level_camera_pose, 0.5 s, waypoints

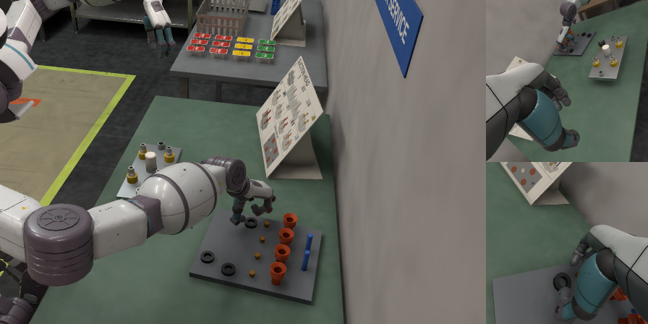R 84 937 1008, 0 100 -1, 83 0 55, 29, tips 24 24 133, 24 92 135, 8 55 93. L -256 677 1570, 0 100 0, -62 0 78, 50, tips 21 -23 153, 30 -93 155, 6 -94 154. Base. Camera 981, 4 59 81, 100 -6 0
R521734502500600499583500555029t500500500i500500500m500500500 L436669643500600500438500578050t500500500i500500500m500500500 B500500500

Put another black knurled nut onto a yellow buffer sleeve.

R521741502500600499583500555029 L436669642500600500438500578049
